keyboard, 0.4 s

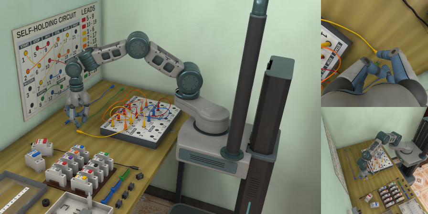R -311 846 1404, 7 100 -3, -91 8 41, 0, tips 0 28 121, 20 0 157, 0 46 157, -20 0 157. Base. Camera 870, 3 47 88, 100 -6 0

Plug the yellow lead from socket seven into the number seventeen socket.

> d5 f29 s3 k1 l1
